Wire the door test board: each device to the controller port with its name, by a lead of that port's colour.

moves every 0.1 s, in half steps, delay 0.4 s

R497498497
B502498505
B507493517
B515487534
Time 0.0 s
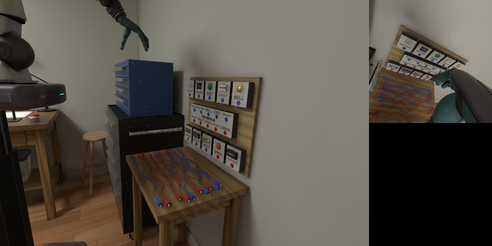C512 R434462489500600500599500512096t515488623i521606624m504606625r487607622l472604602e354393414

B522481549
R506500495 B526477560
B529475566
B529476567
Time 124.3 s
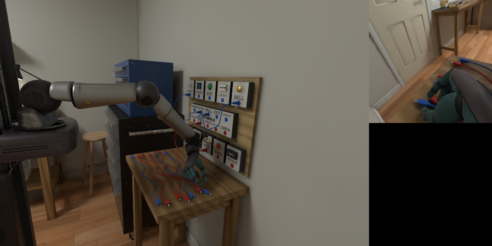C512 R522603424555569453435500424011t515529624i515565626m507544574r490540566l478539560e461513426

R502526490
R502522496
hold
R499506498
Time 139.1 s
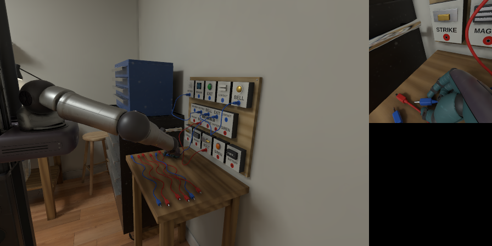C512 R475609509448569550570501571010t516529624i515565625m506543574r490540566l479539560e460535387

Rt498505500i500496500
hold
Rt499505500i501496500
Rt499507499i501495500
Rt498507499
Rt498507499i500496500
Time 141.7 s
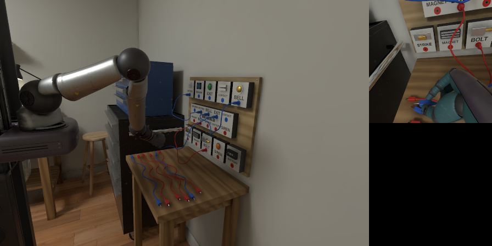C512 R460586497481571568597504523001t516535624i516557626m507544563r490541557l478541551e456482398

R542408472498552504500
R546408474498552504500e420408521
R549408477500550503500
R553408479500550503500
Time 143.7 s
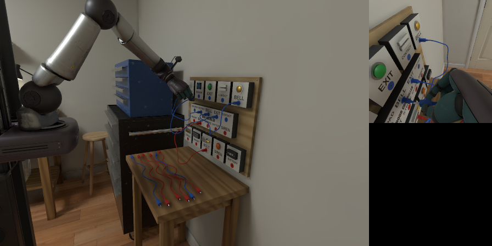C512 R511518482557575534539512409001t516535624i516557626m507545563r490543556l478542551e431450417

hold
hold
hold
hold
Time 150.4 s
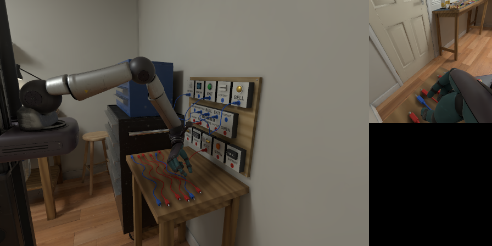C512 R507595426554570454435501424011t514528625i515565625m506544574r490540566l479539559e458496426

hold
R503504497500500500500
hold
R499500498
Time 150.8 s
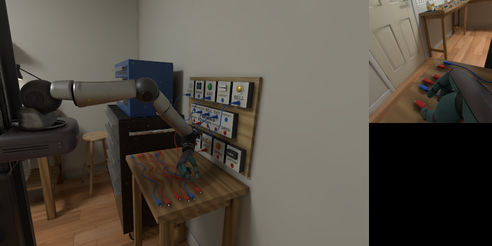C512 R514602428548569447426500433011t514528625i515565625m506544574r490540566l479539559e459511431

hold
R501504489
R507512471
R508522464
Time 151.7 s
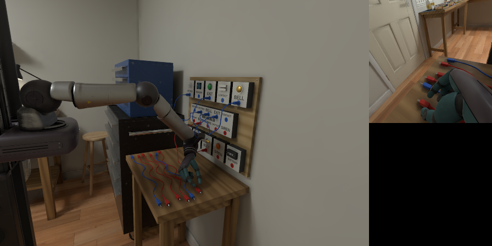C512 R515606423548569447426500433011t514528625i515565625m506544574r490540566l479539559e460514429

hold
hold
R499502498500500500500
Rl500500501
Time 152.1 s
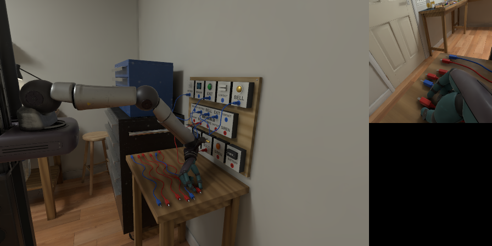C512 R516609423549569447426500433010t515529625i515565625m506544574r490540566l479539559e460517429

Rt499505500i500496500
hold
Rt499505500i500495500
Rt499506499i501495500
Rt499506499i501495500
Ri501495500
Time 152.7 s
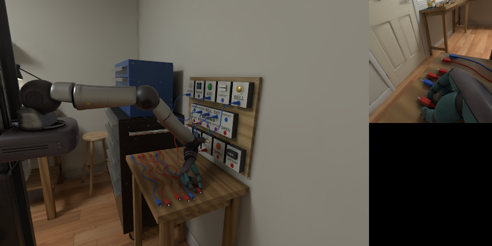C512 R516609423549569447427500432008t516530625i515564625m506544574r490540566l479539560e460517429

Rt499505498i500495498m500500499l500500499
Rt499511497i501489497m500500497r500500498l500500498
R497498497t500515495i502485494r500500497l501500497
R493486495i502486495m500500497
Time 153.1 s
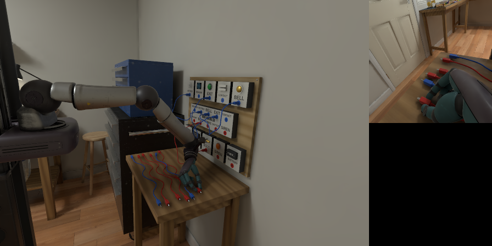C512 R516609423549570447426500432002t516535625i516559626m506544574r490540566l479539560e460517429

R484472493m500500497r500500497l501501497
R459464485501502502500t501510497i502491497m500500497r500500497
R431464475503506503500t500507498i501494498m500500497l500500498
R405466463505514503500m500500497r500500497l500500498
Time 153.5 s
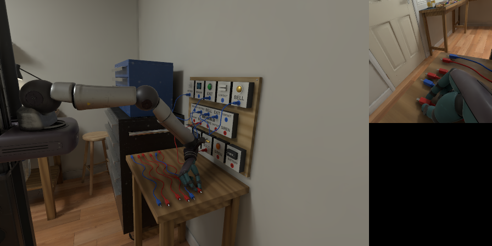C512 R516609423549570447426500432000t516536624i516558626m506544572r490540564l479539558e460516429

R393468455505524503500t501508498i501493498m500500497r500501498
R396482455505532503500t501509497i501491497m500500497l500501498
R407500462504538505500t501510497i501489497m500500497r499501498
R425520474504534505500t501511497i502488496l500501498
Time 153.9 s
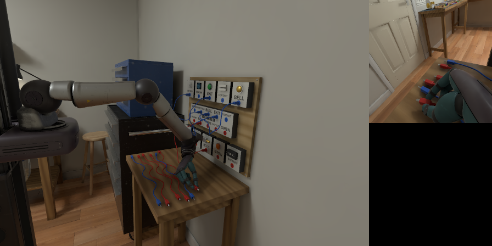C512 R509605420547570447425500433001t515536624i516558626m507544568r491540561l479539555e461506424

R443532486503528503500t501512496i502487495m500501498r499501498
R464536494503518503500t501509498i502491497l500501499
R480534498501510502500t501507498i501494498r500502499
R492524499m500499501r500501500l500500501
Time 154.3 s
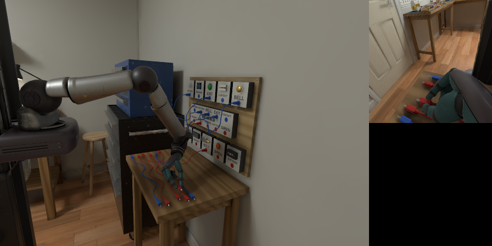C512 R492602413537573442415501447000t515536624i516559626m507544565r490541558l479540553e461500416

Rm500499502r500500501
Ri501493498
hold
hold
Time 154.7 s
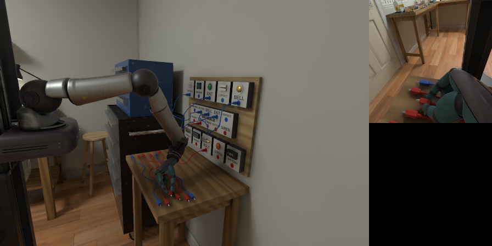C512 R486608412530574440410500456001t515536625i516558626m507545563r490542557l478541552e462504415

hold
hold
hold
Rt501504499i501496499
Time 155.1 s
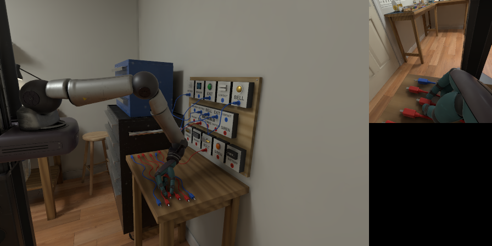C512 R486609412530574440410500456001t515536624i516559626m507544565r490542558l478541553e462504415

Rt500501500i500499500
Rt500498500i500502500
Rt500496500i499504500
Rt500493499i499506499m500500502r500499502l500500501
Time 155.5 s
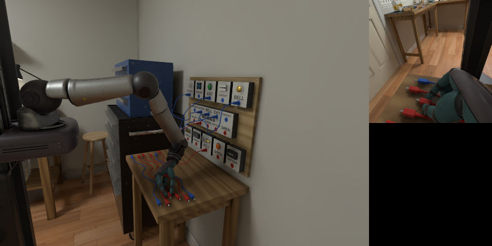C512 R486609412530574440410500456001t515536624i516559626m507544565r490542558l478541553e462504415

Rt500493499m500501503r500500502l500499504
Rt500496500i500502500m500501504r500500502
Rm499501504r500498504l500500503
Ri500499500m499500502l501500502
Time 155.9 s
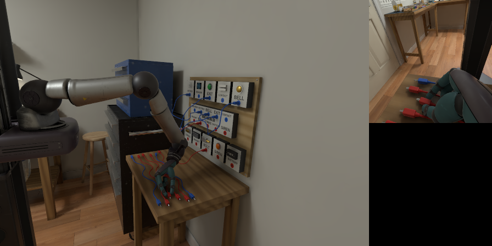C512 R486609412530574440410500456005t515533625i516562626m507544565r490542558l478541553e462504415

Rt500501500m500500502r500498503
Rm500500502r500500502l501500501
Rr500500502l500500501
Rm500500502l500500501
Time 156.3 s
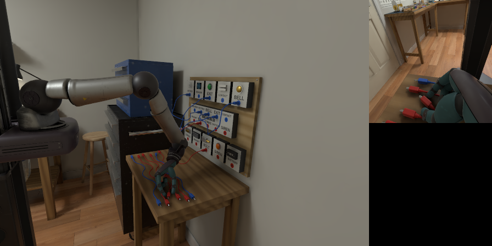C512 R486609412530574440410500456012t515528624i515565626m507545569r490541561l478540556e462504415

Rr500501501
R499498498m500499501r500501501
R506484498m500499501l500499501
R516468497499500498500
R540460500497498497500m500499501
R562462505495498497500l501500500
R578466517493496495500
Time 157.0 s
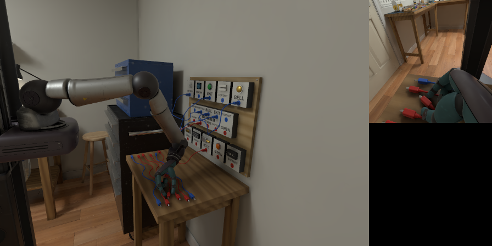C512 R486609412530574440410500456011t515529624i515565625m506544573r490540565l478540559e462504415

R581468530492494497500
R575476536
R564490532495498497500
R548506517
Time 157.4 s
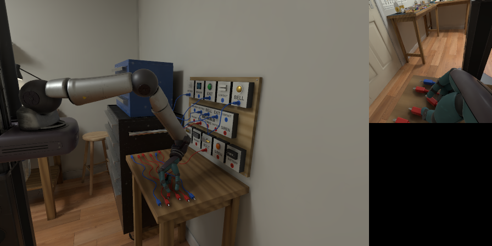C512 R493603413531572439411500455010t515529624i515565625m506543574r490540566l479539559e462503417

R531520502
R516518494
hold
hold
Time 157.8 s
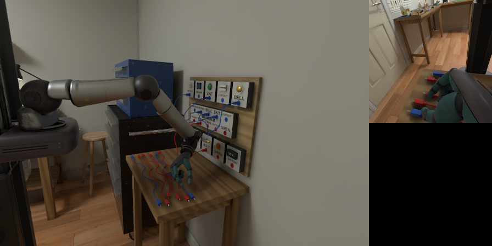C512 R505600418533570437412500453010t515529624i515565625m506543574r490540566l479539559e461510423

hold
R499500498
hold
R501502492
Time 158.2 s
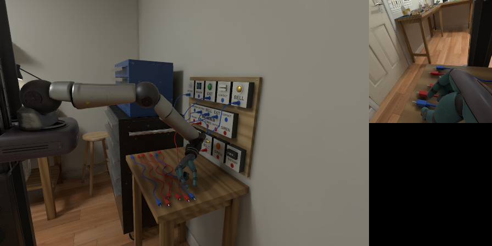C512 R508603417534569436412500453010t515529624i515565625m506543574r490540566l479539559e461513424

R505510478500498500500
R508518469
R506528474
R504530483
R499524493
R496514495
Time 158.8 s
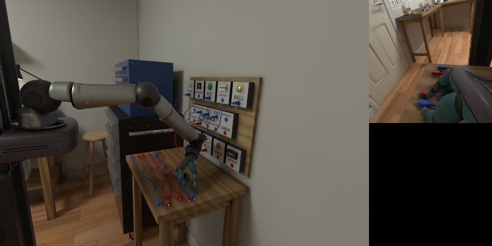C512 R509604415534569436412500453010t515529624i515565625m506543574r490540566l479539559e462514423

R495506497
R493506495
R493506495
hold
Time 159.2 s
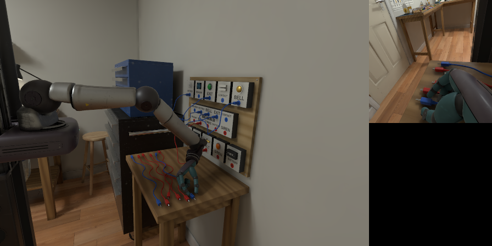C512 R510608413534569437412500453010t515529624i515565625m506543574r490540566l479539559e462518423

R496502495
R497502497
hold
hold
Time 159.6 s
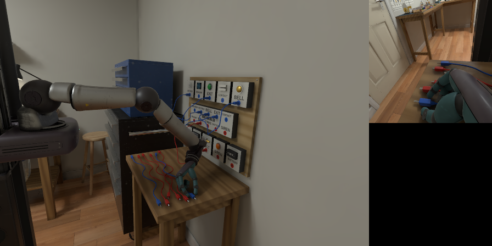C512 R509609413534569437412500452010t515529624i515564625m506543574r490540566l479539559e462518423

Rt499505500i500495500
hold
Ri500495500
Rt499505500i501494500
Rt499505500i501494500
Ri501494500
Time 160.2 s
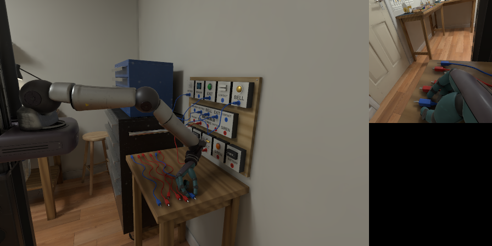C512 R509609413535569437412500452008t516530624i515563626m506543574r490540566l479539559e462518422

Rt499504498i500495498
Rt500512496i502488495m500500498r500500498l500500498
Rt501520492i504481491m500500497r500500497
Rt501521492i504480492m500500497l501500497
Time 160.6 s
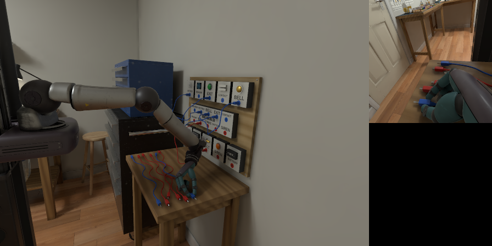C512 R509609413534569436412500453002t516534625i516558626m506543574r490540566l479539559e462518422

R495490497t501522492i502481492m500500497r500500497
R489470493500496500500t501521492i497481491m500500497r500500497l501501498
R477452491502488499500i493483492m500500497l500500498
R460438484502476496500t504514495i497486494m500500497r500500497l500500498
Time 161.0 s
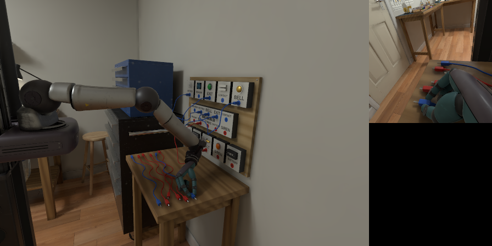C512 R509610412534569437412500452000t517535624i520556625m506543572r490540564l479539558e462518422

R439436481502466493500t504509498i501490497m500500497l500500498
R425438483502458493500t503510497i502489496m500500497r500501497l500501498
R418442494502454493500t503513496i502487495m500500497l500501498
R417440511505452493500t503516495i503485494m500500497r500501498l500501498
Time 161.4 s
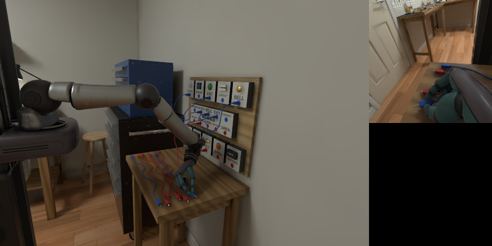C512 R507605412537569438414501449000t513536624i516557625m506543568r490540561l479540555e462508420

R421436534505450493500t502518494i503483493m500501498r500501498
R426430558505450493500t502520493i503481492l500501499
R430430578505450493500t502518494i502483493m500501499r499501499l500501499
R434430596505452493500t503515495i503485495m500501499r499502499
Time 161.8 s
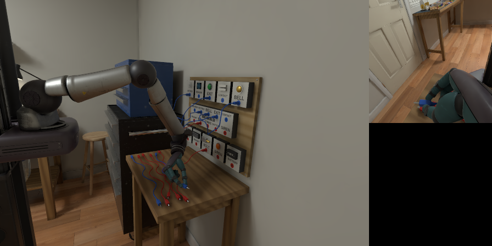C512 R497595410553568450428505431000t514535624i516556625m507544565r490541558l479541552e458488417

R439432605505452493500t503510497i502490497
R446434612506454495500t502510497e455446536
R451436615506456495500e456452532
R460436619506456495500
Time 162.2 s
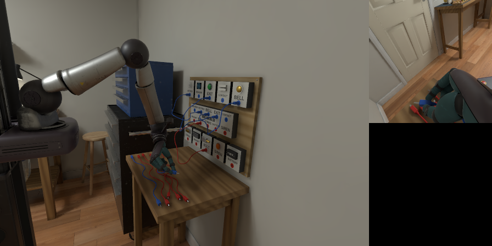C512 R486584421568567469451510414000t514535624i516556625m507545563r490542556l478542551e450473421

R465438622507456496500
R475438624507458496500
R483438625507458496500
R494438626507460496500
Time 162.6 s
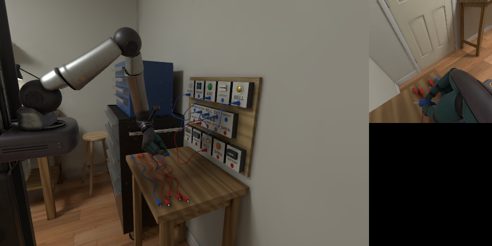C512 R478574440575565489475514404001t514535624i516557626m507545563r490543556l478542551e442464427

R506436624506460498500
R520434622506462498500
R533432619507462499500
R545432617507464499500
